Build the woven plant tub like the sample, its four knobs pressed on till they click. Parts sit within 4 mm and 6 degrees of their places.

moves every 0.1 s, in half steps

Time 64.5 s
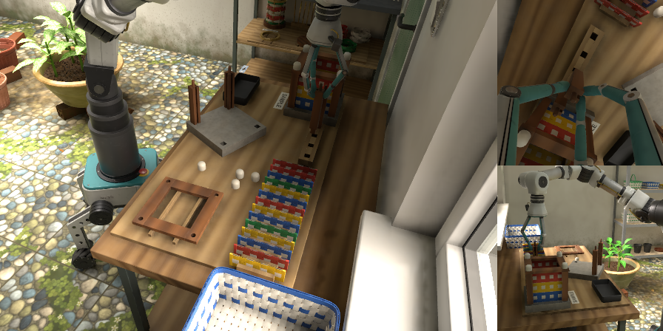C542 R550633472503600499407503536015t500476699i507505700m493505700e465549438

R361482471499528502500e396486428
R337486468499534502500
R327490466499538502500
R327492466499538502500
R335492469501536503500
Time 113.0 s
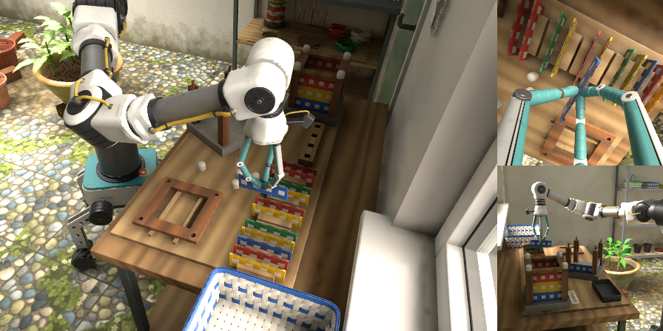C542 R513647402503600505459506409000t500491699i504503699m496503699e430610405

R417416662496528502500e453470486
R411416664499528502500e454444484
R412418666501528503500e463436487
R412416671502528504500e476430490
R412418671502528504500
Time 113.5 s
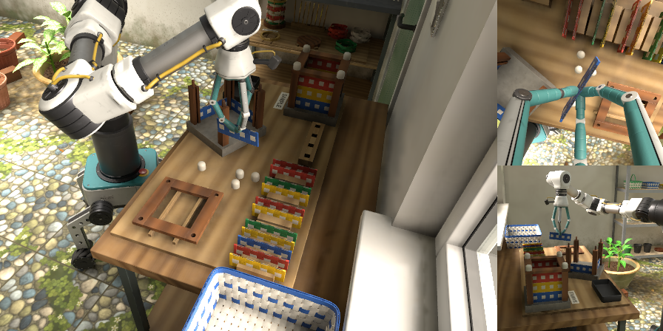C542 R497631432504600503442504419000t500491699i504503699m496503699e422603403

R415422666502526504500
R418434661502526504500
R421446655502524504500
R429464639502522504500
R441482614501518503500
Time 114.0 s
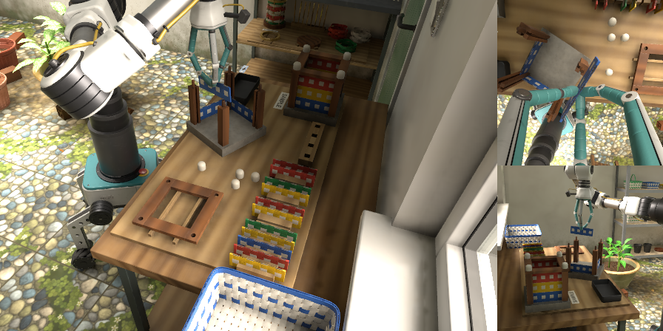C542 R482620461504600502429504429000t500491699i504503699m496503699e425592403

R459502576501512503500
R479512543
R490510517
hold
R496500502502500501500
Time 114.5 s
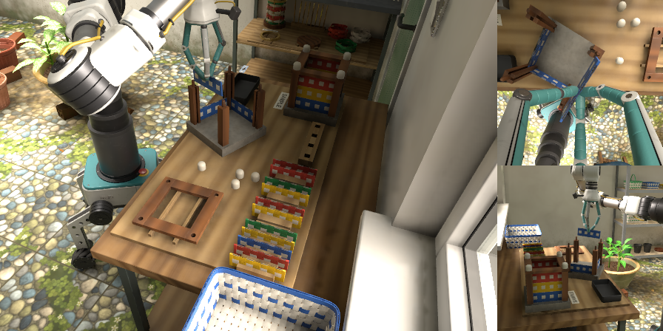C542 R478621468503600502426503432000t500491699i504503699m496503699e429590404

hold
hold
hold
hold
R497498501
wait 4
R499500502499500502500
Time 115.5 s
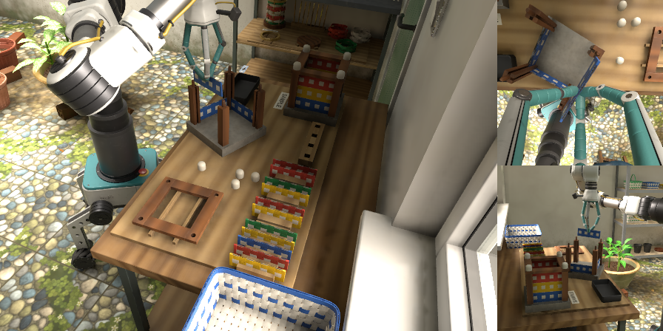C542 R478622468503600502426503432000t500491699i504503699m496503699e428590404

R499502502
R500506500498498503500
R499510502
R499512502
R498514503
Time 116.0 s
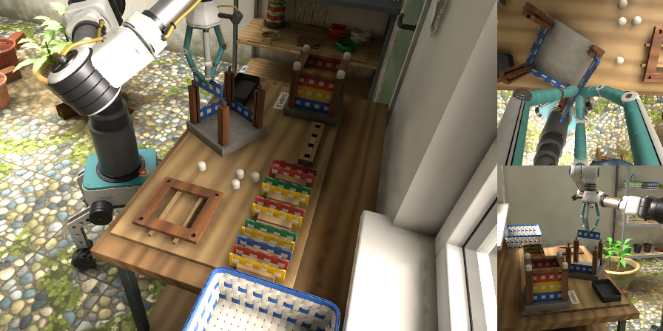C542 R478624467501600501427501432000t500491699i504503699m496503699e429590404

R496514502
R496512502
R497512501
R499512502
R499514502e484510495
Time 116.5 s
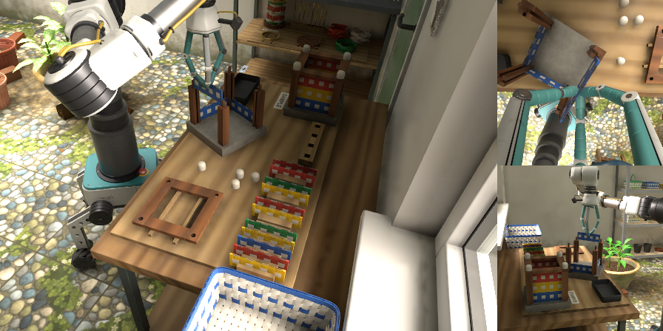C542 R478627467501600501427501432000t500491699i504503699m496503699e427591404

R498512503
R498508503
hold
hold
hold
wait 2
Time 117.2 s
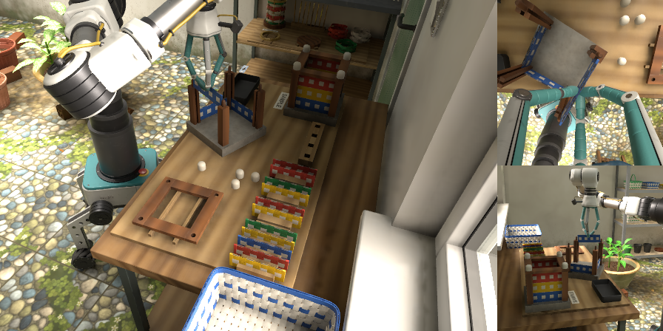C542 R478629468501600501427502432000t500491699i504503699m496503699e427592404

R498498503
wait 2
R498476503
R498456503499500497500
R496450507494502490500
R494464506493502489500
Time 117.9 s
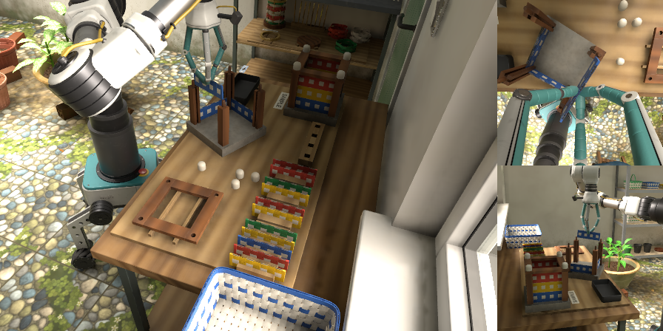C542 R479623468503600500427503432000t500491699i504503699m496503699e429591404

hold
hold
hold
hold
R498496503
R499498506 B499499500
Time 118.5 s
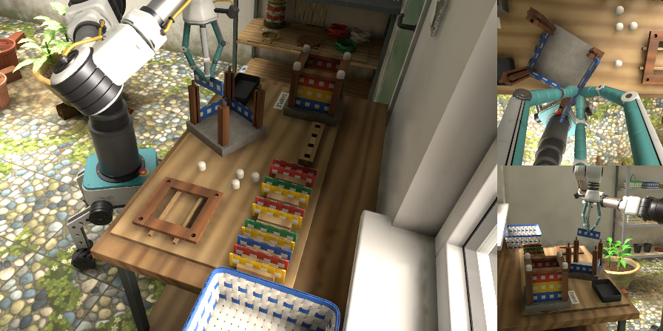C542 R478622468506600498427503432000t500491699i504503699m496503699e430590404

R501498510 B498497500
R503498514 B497496500
R505498515 B495494500
R508498519 B494493500
R509496524 B493492500
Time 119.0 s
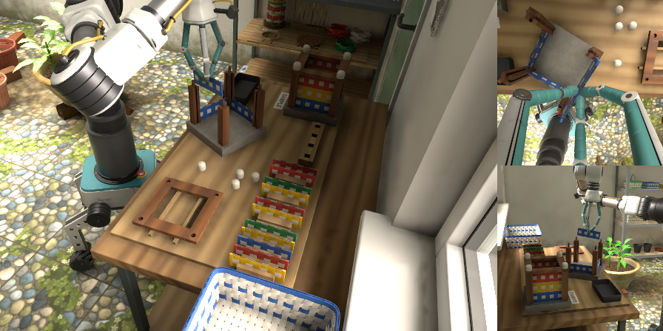C542 R478622467506600498427503432000t500491699i504503699m496503699e431590402

R512498526 B493491500
R514498532 B492490500
R514498534 B491489500
R515496537 B490488500
R517496538 B490488500
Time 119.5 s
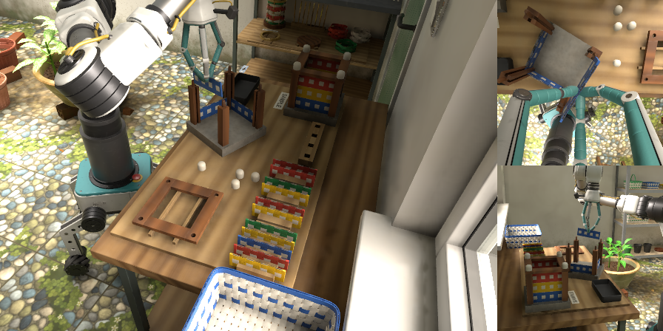C542 R478622467506600498427503432000t500491699i504503699m496503699e434588399

R519496539 B490487500
R518498541 B490487500
R518498541 B489487500
R518498541 B489487500
R518496544e541496522 B489487500
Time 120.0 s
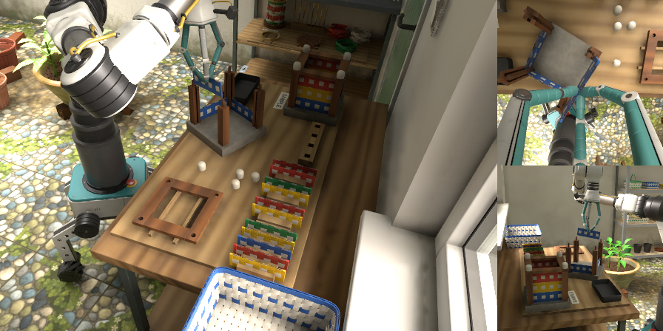C542 R478622467506600498427503432000t500491699i504503699m496503699e439585395

R519496542e541498522 B490487500
R518498541 B490487500
R517498538 B490488500
R514498534 B491489500
R513498533 B492490500
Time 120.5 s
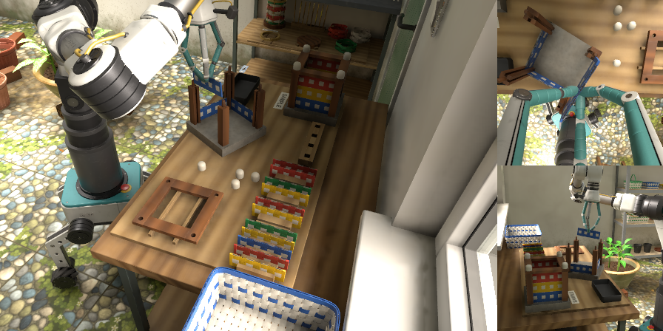C542 R478622467506600498427503432000t500491699i504503699m496503699e444584393

R514498532 B493491500
R511496528 B493492500
R509496524 B494493500
R507496520 B495494500
R504498516 B497496500
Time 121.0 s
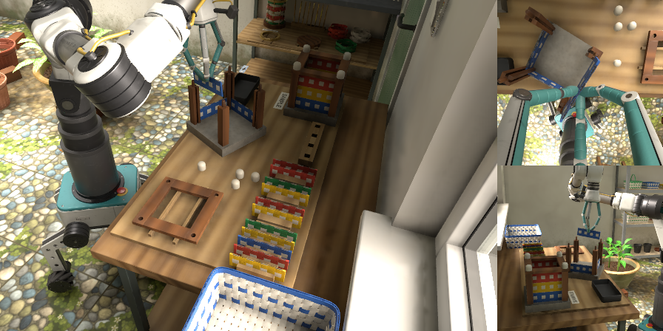C542 R478622467506600498426503432000t500491699i504503699m496503699e446582392

R502498513 B498497500
R501498510
hold
hold
hold
hold
